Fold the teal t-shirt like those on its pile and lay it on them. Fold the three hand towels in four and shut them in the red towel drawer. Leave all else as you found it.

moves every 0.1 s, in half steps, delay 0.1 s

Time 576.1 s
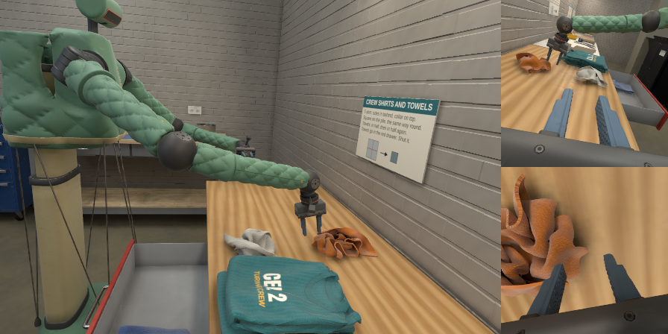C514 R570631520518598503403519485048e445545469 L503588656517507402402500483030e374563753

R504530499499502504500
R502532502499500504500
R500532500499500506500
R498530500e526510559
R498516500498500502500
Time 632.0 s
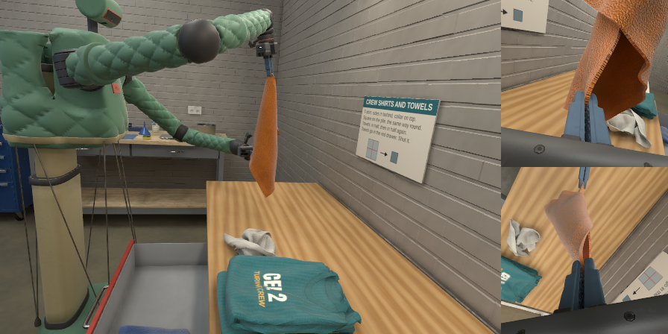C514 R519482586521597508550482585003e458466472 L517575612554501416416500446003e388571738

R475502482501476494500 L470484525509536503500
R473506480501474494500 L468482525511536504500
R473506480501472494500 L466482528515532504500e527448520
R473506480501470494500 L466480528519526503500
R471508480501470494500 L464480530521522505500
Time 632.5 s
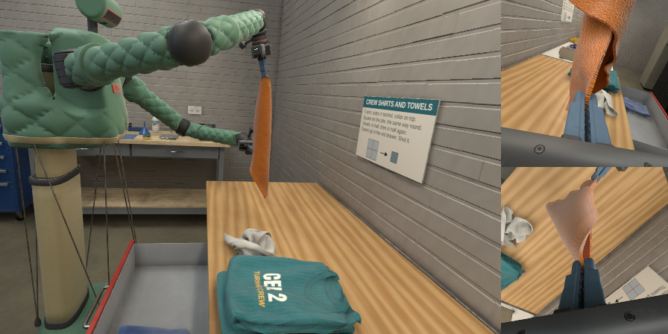C514 R513484581524596514528480594003e453469463 L509571619526510404404500473003e390561744

R468512479501470494500 L462480530521516505500
R468512479501468494500 L462480528521510503500
R468512479503466491500 L460478529521506503500
R467514481503466491500 L458480531521502503500e497438535
R466518479501466492500 L458480531521502503500
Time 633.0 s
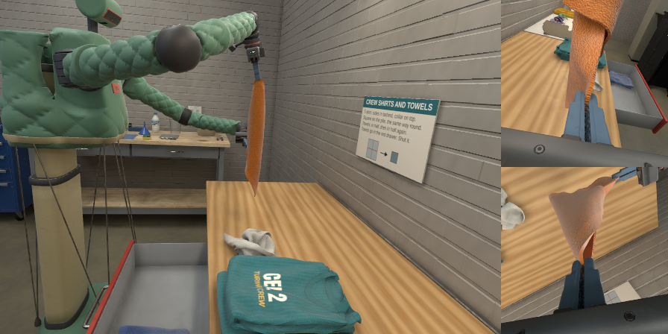C514 R506487576525594522499478597003e448475453 L500567627514528405401500485003e390545755

R467520481501466492500e479526469 L458478531521502503500
R467522481503466493500e477524469 L460480529521502505500
R467526481503466493500 L460480529523500504500
R465526481501464492500 L458480529523500502500
R465528481501464492500 L458480527521502503500
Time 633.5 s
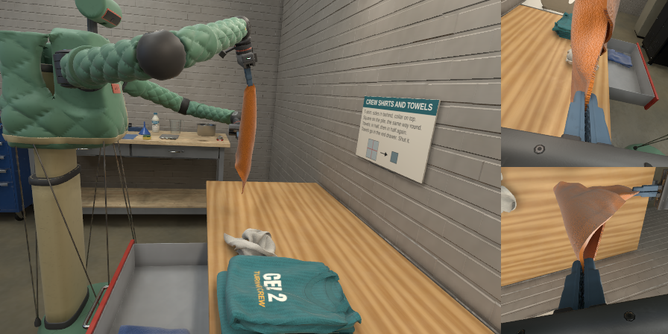C514 R498494571524592531469477592003e440481442 L490562634513546412401499485003e386528765

R465532483501464492500 L458482527521502503500
R465534483503464491500 L458484527521502503500
R465536483503464491500 L458484527521500503500e492458513
R465536483501464492500 L457486525521500505500
R465538485501466494500 L459486525521502505500
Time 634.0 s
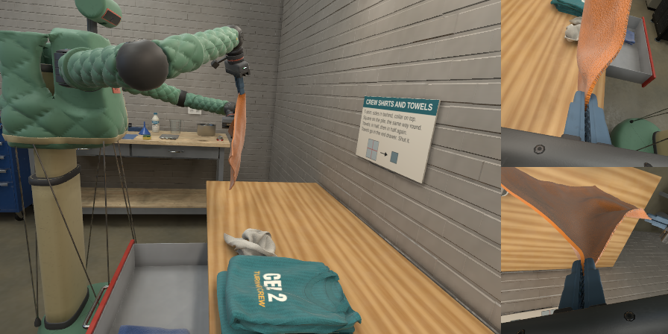C514 R490503567520590539439480577003e432488433 L479559642512562422401500485003e380516771

R466540487501466494500 L459488523521502503500
R468540487503466491500 L461488522521502503500
R466540489503466491500 L461488520521500503500
R466542489501468494500e482518487 L461488520521500503500
R466542491501468494500 L463488520521502503500
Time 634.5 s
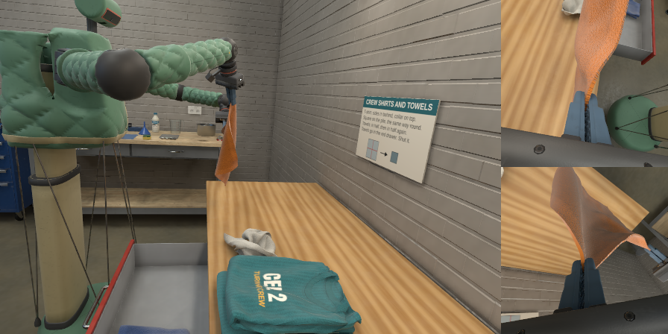C514 R481514563513588545418484555003e423494426 L469556648510575435401500485003e376507775

R468542491501468492500 L464490518521502505500
R468544491501468492500 L464492518523502504500
R470542493501470494500 L466492516523500502500
R471540495501472494500 L468490515521500503500
R471540495501474494500 L468490513521500503500e514480496
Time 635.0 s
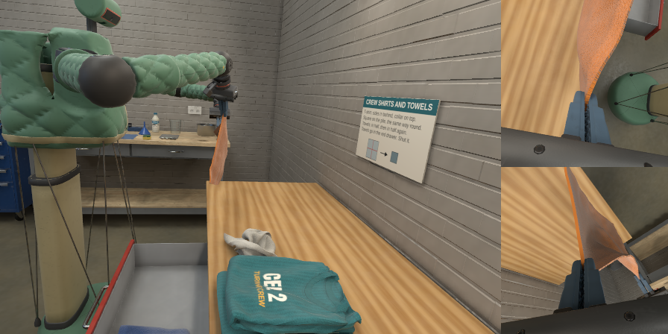C514 R474526561505587548405490529003e417498422 L461554653508587451401500485003e374502776

R473538494501474494500 L470490513521502505500e517480495
R473536496501474496500 L469490511521502505500e523482490
R475534498501476496500 L473490510521502503500
R475534498501478494500 L473492508521500503500
R477530498501478494500 L475490508521500503500
